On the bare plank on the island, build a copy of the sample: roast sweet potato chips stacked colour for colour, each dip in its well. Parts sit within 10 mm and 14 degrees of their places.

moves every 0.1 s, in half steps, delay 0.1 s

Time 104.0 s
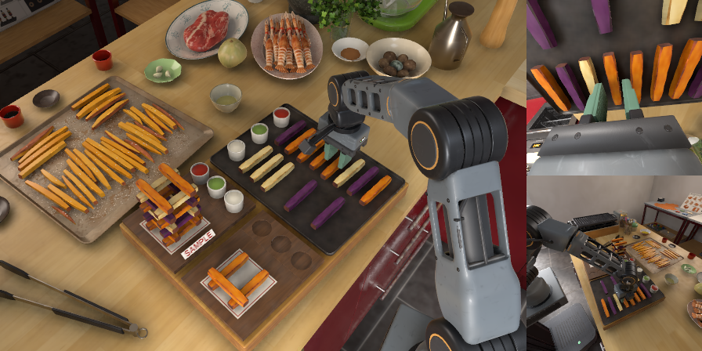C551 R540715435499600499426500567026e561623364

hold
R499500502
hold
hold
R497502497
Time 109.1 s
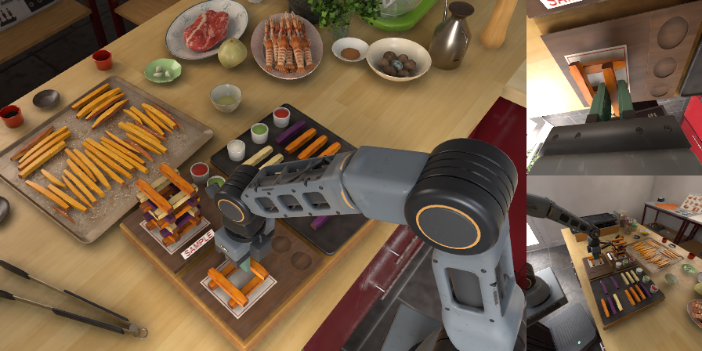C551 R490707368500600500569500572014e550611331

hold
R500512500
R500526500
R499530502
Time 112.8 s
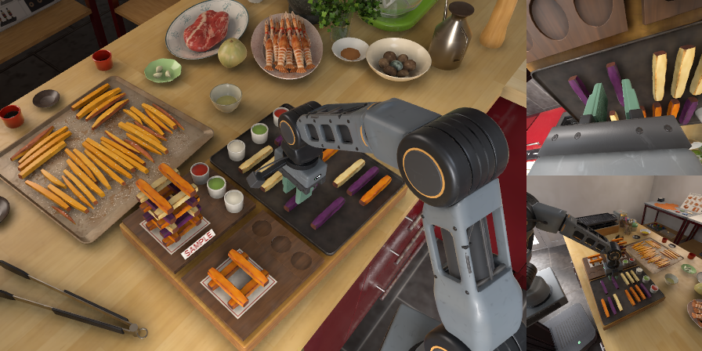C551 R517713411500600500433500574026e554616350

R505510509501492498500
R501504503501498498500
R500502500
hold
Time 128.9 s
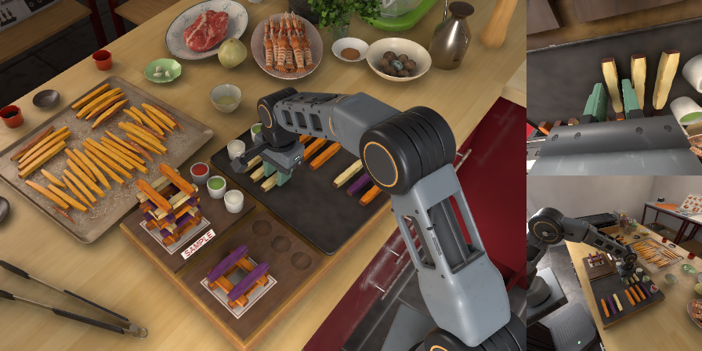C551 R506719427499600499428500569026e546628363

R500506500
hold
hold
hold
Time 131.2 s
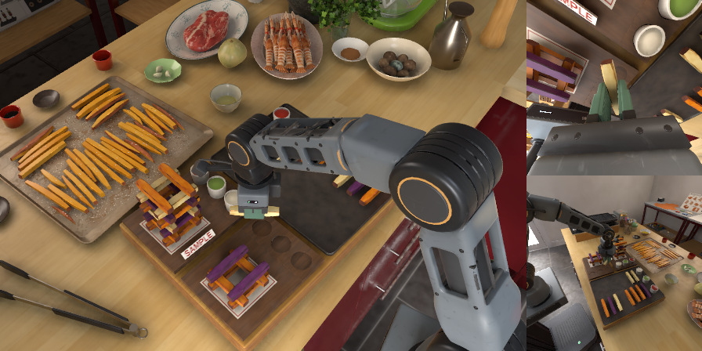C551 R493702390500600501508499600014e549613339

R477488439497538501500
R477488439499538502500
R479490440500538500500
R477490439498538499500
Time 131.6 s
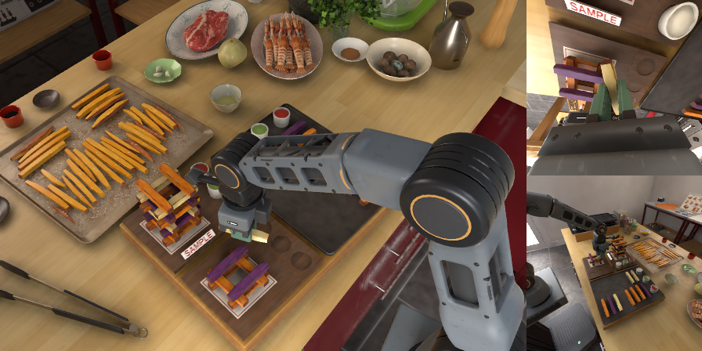C551 R488700377499600500536500593014e550611333

R477490439498538499500
R478492442500538500500
R482498449500532500500
R485504462498524499500
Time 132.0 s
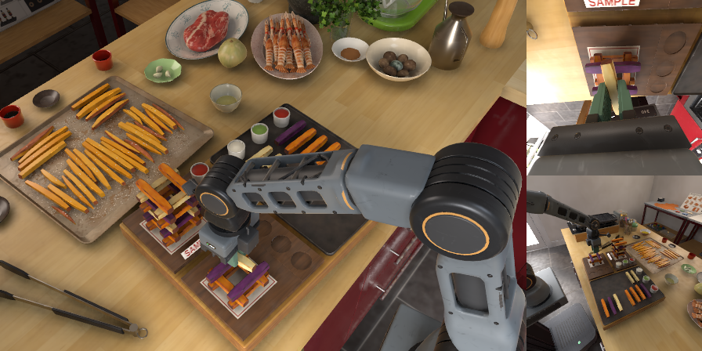C551 R483698364500600501561499579014e551610328

R490506477497514501500
R496506490
R499504497
R500502500500500500500
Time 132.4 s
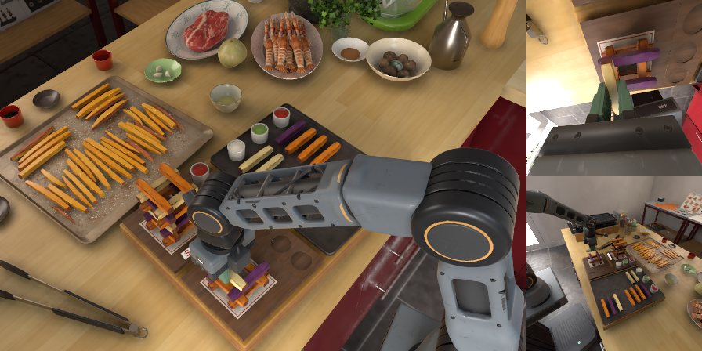C551 R481699358499600500570500572014e550610327

hold
hold
R500512500
R500526500
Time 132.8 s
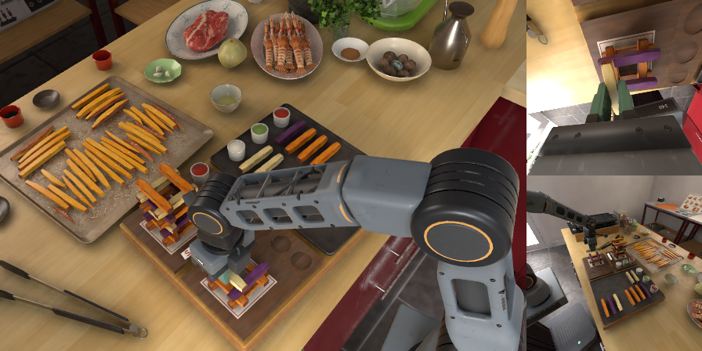C551 R481699358499600500570500571014e550610327

R500530500
R500524500
R500516500
R500512500501500498512
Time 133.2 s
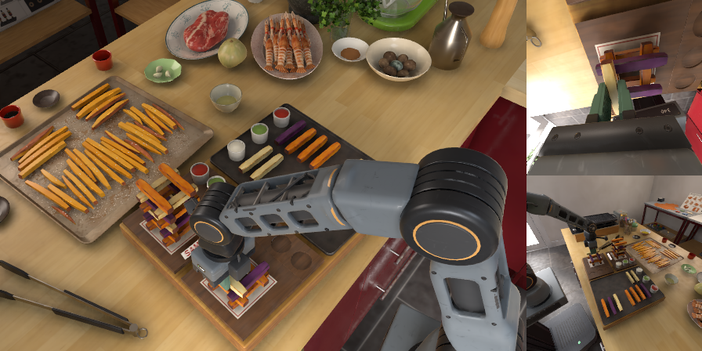C551 R481705358499600500570500572014e548611328

hold
R500502500500500500500
hold
hold
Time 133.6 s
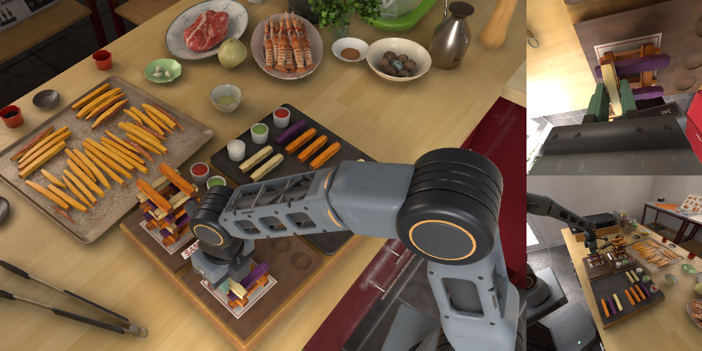C551 R481706358500600501570500572025e547611328

hold
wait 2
R500482500500498500500
R501464503500494500500
R507458520500482500500
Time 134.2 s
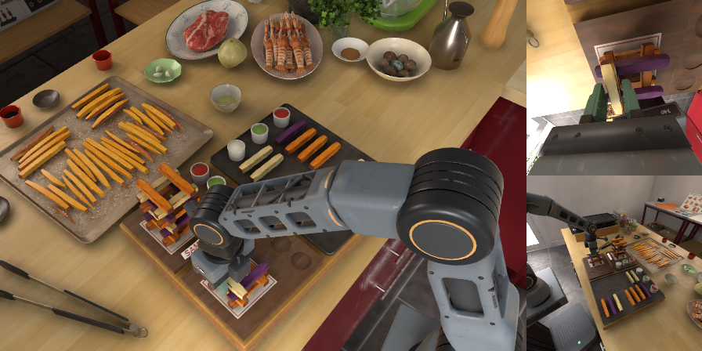C551 R481705358500600501569500572026e548611328

R511464541500470500500
R513480557500464500500
R515496564500462500500
R518506568500460500500
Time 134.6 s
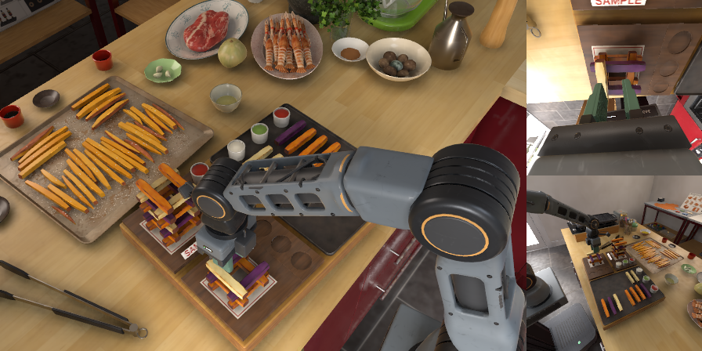C551 R483698365500600500554500584026e550610329

R518510568502460501500
R518514568502462501500
R516516567500462500500
R516516567500462500500
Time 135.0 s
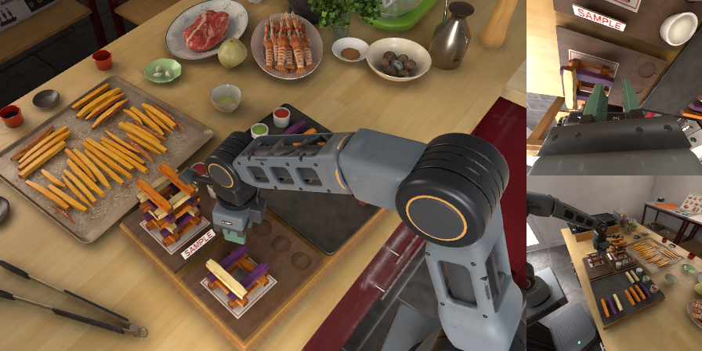C551 R487700380499600500527500596026e549612335

R517516565503462499500
R519516566503462499500
R518516568502462501500
R516516567500462500500
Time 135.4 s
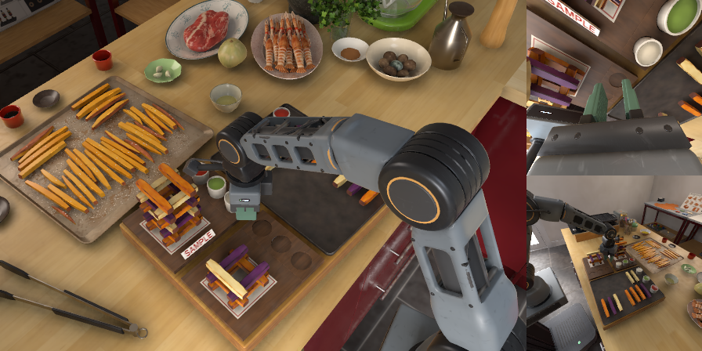C551 R491703395500600500498500600026e546616343

R517516565500460500500
R517516565502460501500
R518514568502462501500
R516514567502462501500
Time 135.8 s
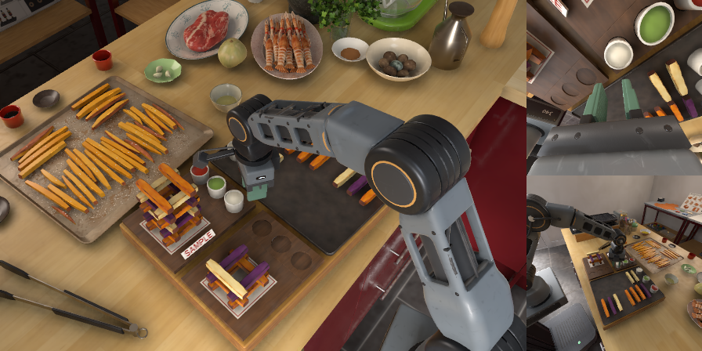C551 R494707409500600500469500595026e544620351

R516518567502462501500
R517520565500462500500
R517520563500462500500
R514520551502468501500
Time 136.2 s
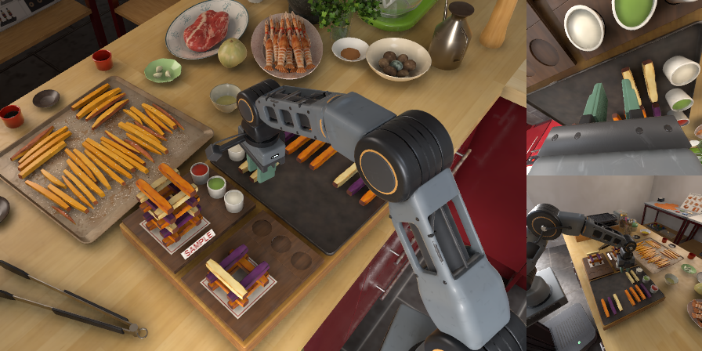C551 R498710424500600499443500582026e543627360

R510518539502476501500
R504514521503486499500
R503512510
hold
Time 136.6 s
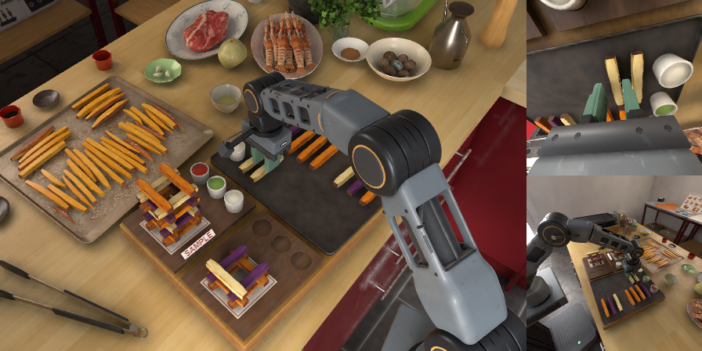C551 R500714432500600500429500570026e542632366

hold
hold
R500502500
R499506502499500502500
R501510503
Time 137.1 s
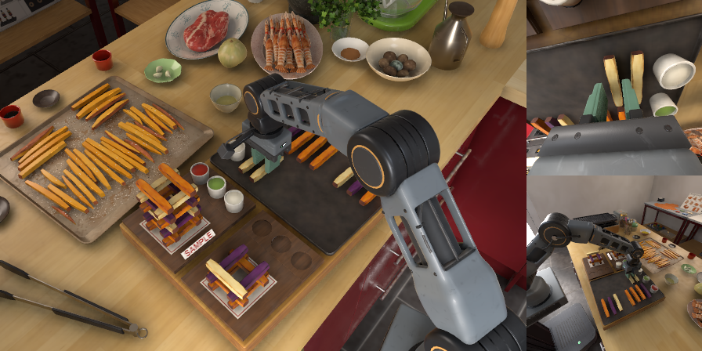C551 R500715433500600500429500570026e542633366

R502510501
R500510500
R498510499
R500512500
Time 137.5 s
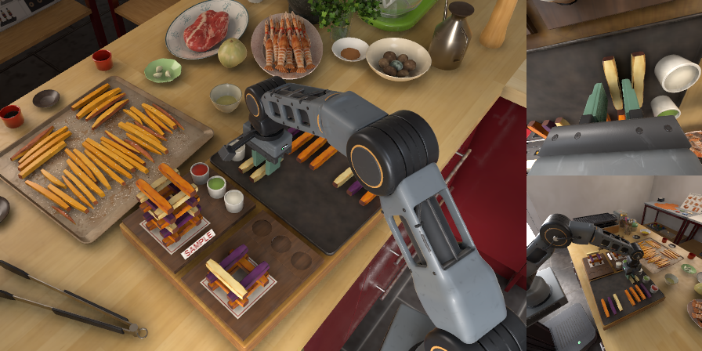C551 R500717433499600500428500570026e542634367

R500512500
R500508500500500500486
R500504500
R500502500
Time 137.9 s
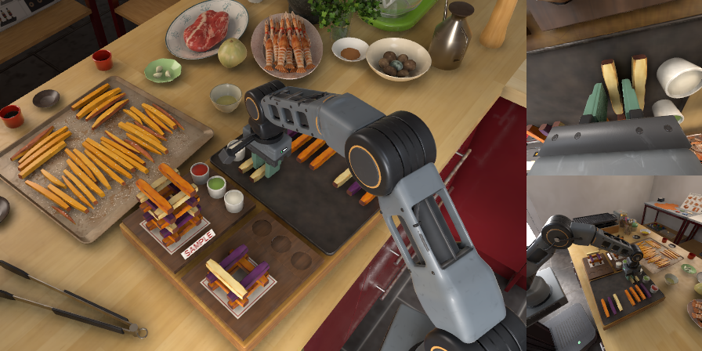C551 R500720433499600500428500570026e542634368

hold
R500500500
hold
hold
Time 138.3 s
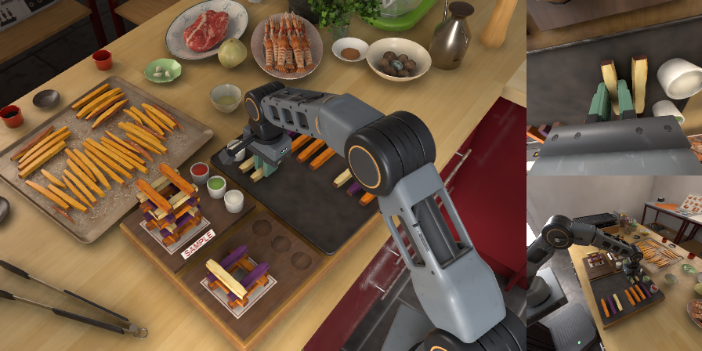C551 R500720433499600500428500570015e542635368

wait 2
R500484500500502500500
R500466496500508500500
R498456484500520500500
R495456470498532499500
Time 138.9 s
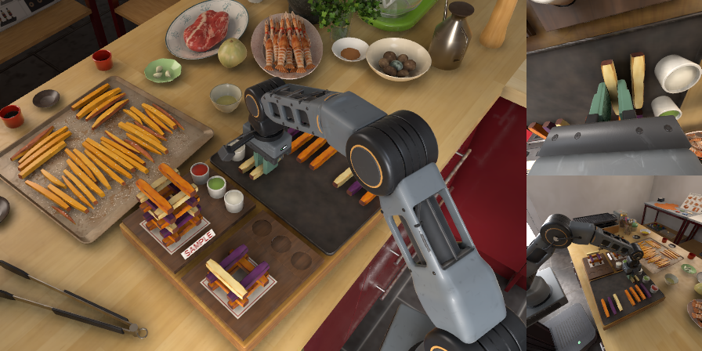C551 R500717433499600500430500572014e542633367

R494462457498538499500
R492470449500538500500
R490476444500538500500
R490482444498538499500
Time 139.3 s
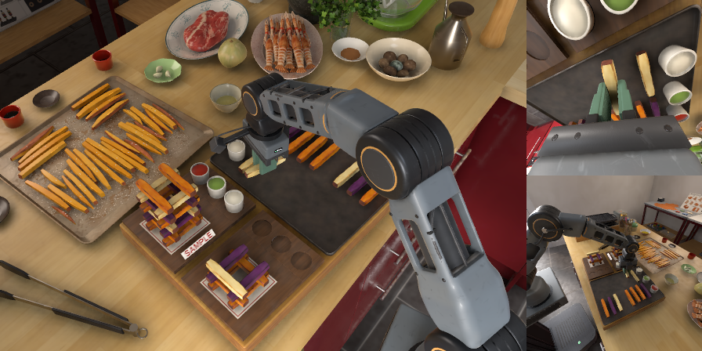C551 R499708424499600500452500587014e544626360

R491486442498538499500
R491488442498538499500
R491488442498538499500
R491488442500538500500
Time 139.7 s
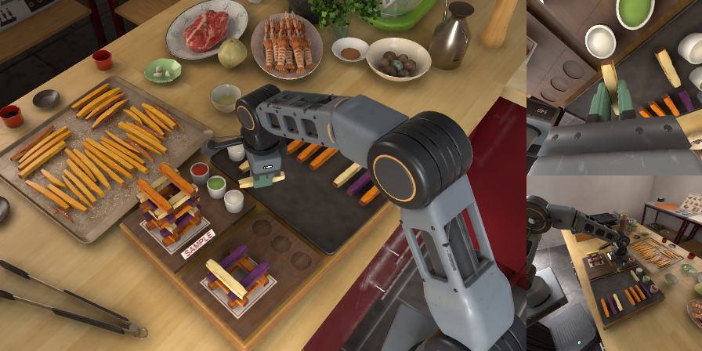C551 R497705412499600500479500598014e546620351

R491488442500538500500
R491488442498536499500
R491488442498536499500
R491488442498538499500
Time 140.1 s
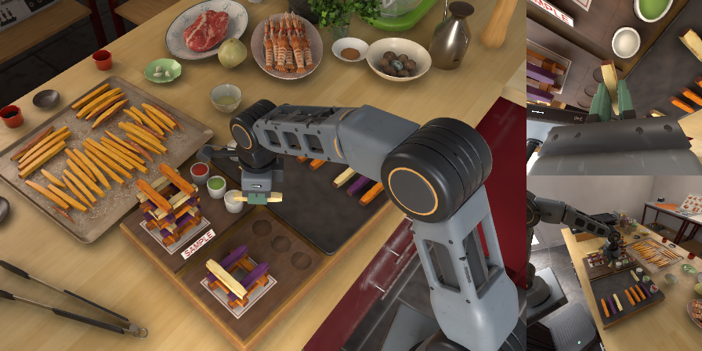C551 R495702399500600500507500600014e548615344

R491488442500538500500
R491488442500538500500
R491488442498538499500
R491490442497538501500
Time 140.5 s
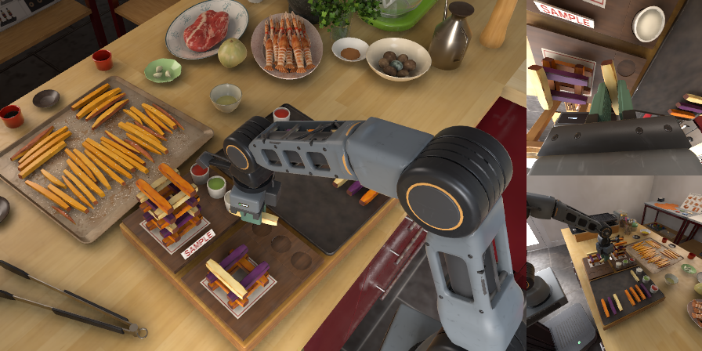C551 R493700386500600501535499594014e551612336

R492492441497538501500
R491494442500536500500
R492498451500532500500
R494502461498526499500
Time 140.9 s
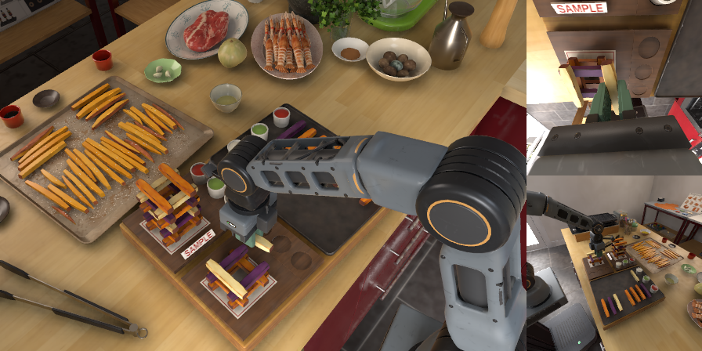C551 R491698374499600501560500580014e554609331

R497504475498516499500
R498506488
hold
R500502500
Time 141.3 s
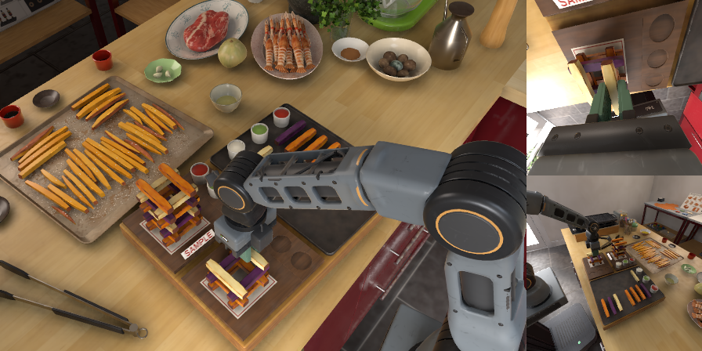C551 R490699368500600500570500572014e555609329

hold
hold
R500512500
R498524499
R498528499
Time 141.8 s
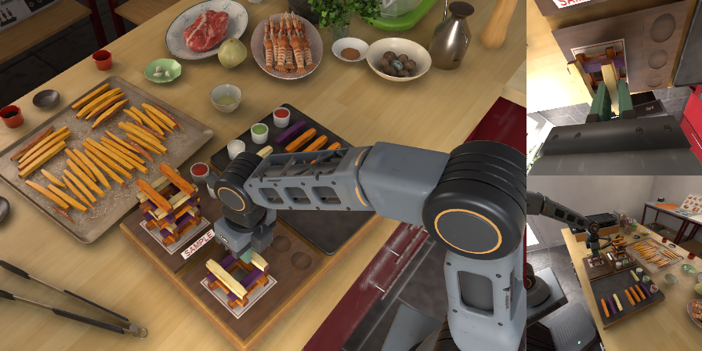C551 R490700368500600500570500572014e554609329

R500526500
R502518501
R500512500501500498512
R500506500
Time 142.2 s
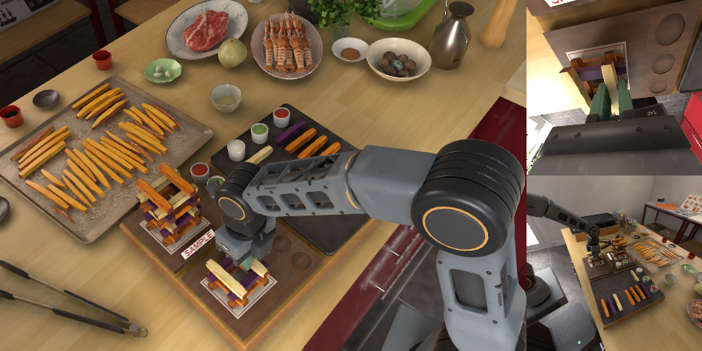C551 R490705368500600500570500572014e552610330

hold
hold
hold
hold
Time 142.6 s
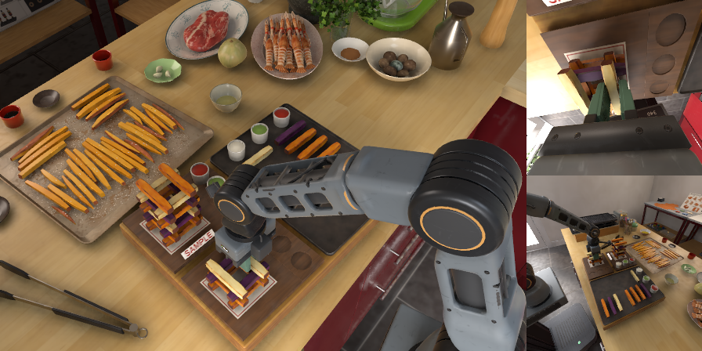C551 R490706368500600501570499572022e551610330

hold
hold
R500482500
R504464502500496500500
R519456512499482502500
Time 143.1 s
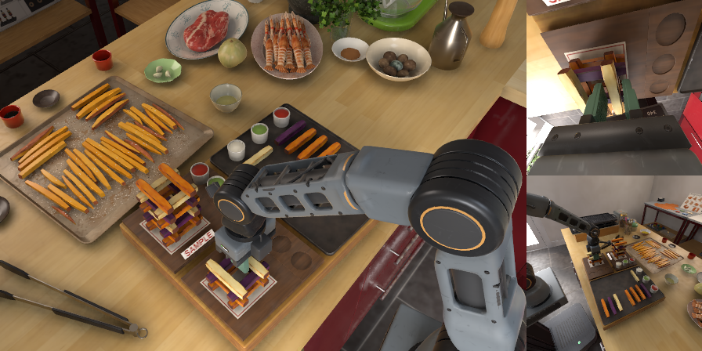C551 R490705368500600500570499572026e552610330

R536462528499470502500
R551478538500464500500
R561496542501462498500
R562508545501460498500
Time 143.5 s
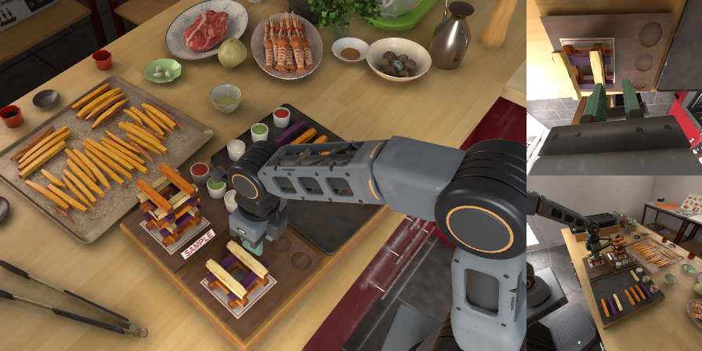C551 R497697373500600500554500584026e558608328

R562512545502460501500
R564516545502462501500
R562516545500462500500
R562516545501460498500
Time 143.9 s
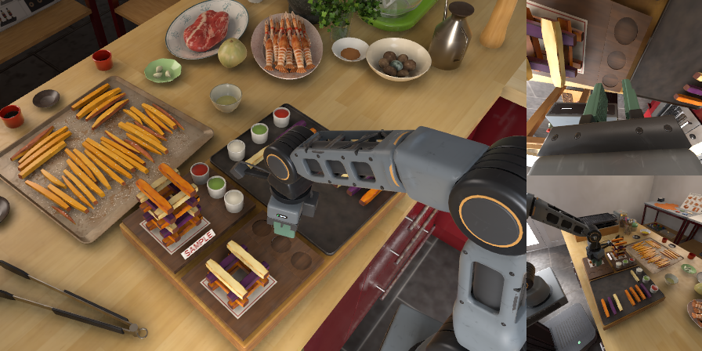C551 R511699382499600500528500596026e562607329

R562516545503462499500
R563516543502462501500
R564516545500460500500
R562516545501462498500
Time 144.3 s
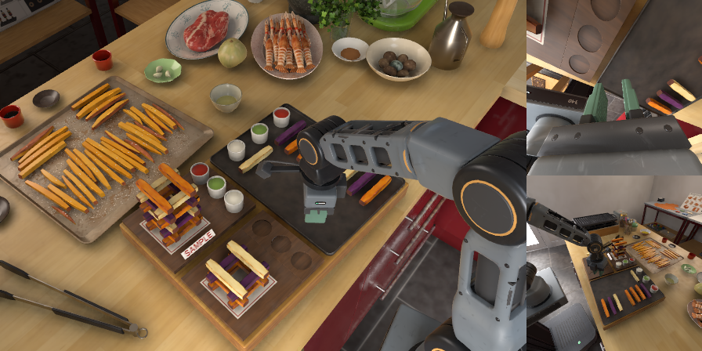C551 R525703392499600500499500600026e564608332

R562516545501462498500
R562516545501460498500
R562516545503460499500
R560516544502462501500
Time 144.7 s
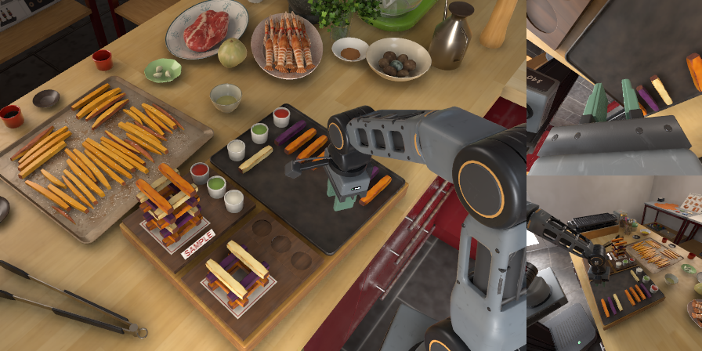C551 R538707402500600499470501595026e566609337

R560516544500462500500
R562520545501462498500
R558522543503462499500
R547520532501468498500
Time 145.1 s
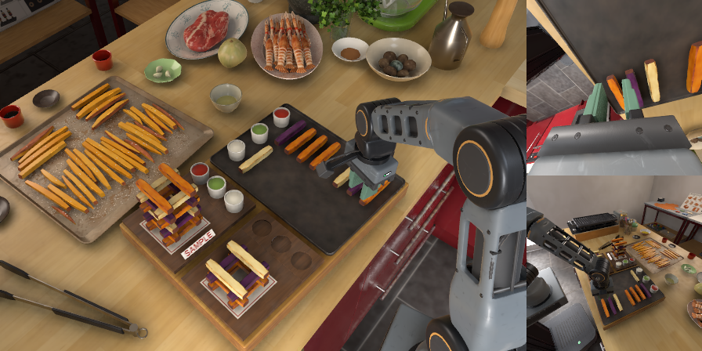C551 R552710411500600499444500583026e568611345

R533518524501478498500
R518514514500488500500
R509510506
R502506501
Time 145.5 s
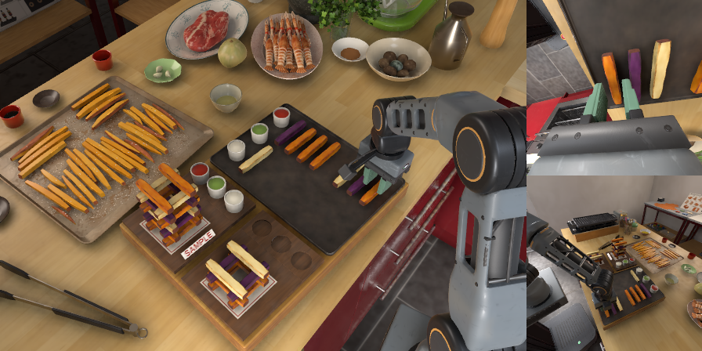C551 R559714417500600499430501571026e569613350

hold
hold
hold
R498500499502498501500
R497504497
